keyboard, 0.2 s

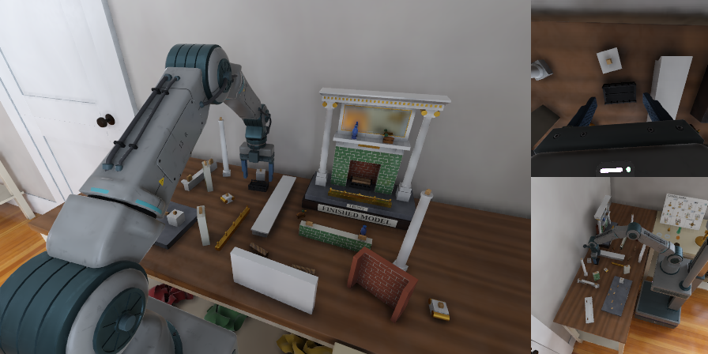R -34 473 782, 1 100 0, 97 -1 -26, 84. Base. Camera 525, -1 52 85, 100 2 0

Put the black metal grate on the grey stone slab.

> f11
